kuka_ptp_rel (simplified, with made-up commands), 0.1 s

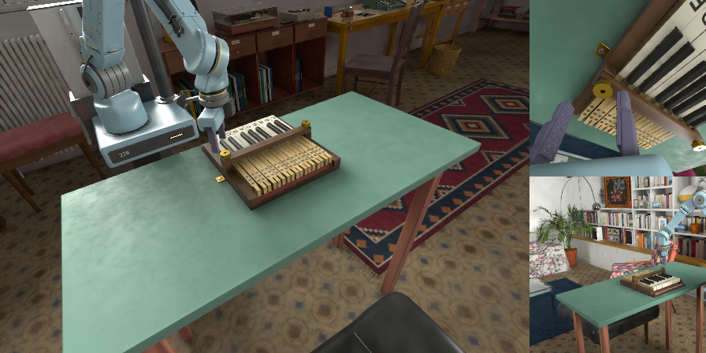R joints -26 31 -4 108 -9 48 -43, 504 188 128, 0 0 -100, -77 64 0, 53. Torso joints 519. Base. Camera 1094 -16 479, -68 37 -63, 52 85 -8

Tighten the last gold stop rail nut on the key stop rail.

PTP_REL {A1 -0.65, A2 -2.99, A3 0.16, A4 1.92, A5 -0.73, A6 1.15, A7 -0.03}
GRIP(72.0)
